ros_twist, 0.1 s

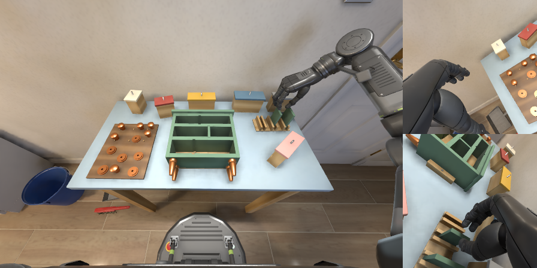R 535 -318 119, 0 0 -100, 0 100 0, 18, tips 15 30 125, 24 63 125, 6 64 126, -10 41 66, -22 39 59. L 329 418 367, 0 0 -100, -100 0 0, 96, tips 15 12 123, 21 -106 124, 4 -106 125, -13 -107 122, -28 -104 102. Base. Head 0 46. Camera 133 0 468, 60 0 -80, 0 -100 0

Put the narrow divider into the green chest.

right_twist: {linear: {x: 0.002, y: 0.007, z: -0.024}, angular: {x: 0.00, y: 0.00, z: 0.00}}
right_gripper: {position: 0.018}
right_thumb: {thumb_x: 0.000, thumb_y: 0.000, thumb_z: 0.000}
right_index: {index_x: 0.000, index_y: 0.000, index_z: 0.000}
right_middle: {middle_x: 0.000, middle_y: 0.000, middle_z: 0.000}
right_ring: {ring_x: 0.000, ring_y: 0.000, ring_z: 0.000}
right_little: {little_x: 0.000, little_y: 0.000, little_z: 0.000}
left_twist: {linear: {x: 0.000, y: 0.000, z: 0.000}, angular: {x: 0.00, y: 0.00, z: 0.00}}
left_gripper: {position: 0.096}
left_thumb: {thumb_x: 0.000, thumb_y: 0.000, thumb_z: 0.000}
left_index: {index_x: 0.000, index_y: 0.000, index_z: 0.000}
left_middle: {middle_x: 0.000, middle_y: 0.000, middle_z: 0.000}
left_ring: {ring_x: 0.000, ring_y: 0.000, ring_z: 0.000}
left_little: {little_x: 0.000, little_y: 0.000, little_z: 0.000}
cmd_vel: {linear: {x: 0.000, y: 0.000}, angular: {z: 0.00}}
head: {pan: 0.00, tilt: 0.00}
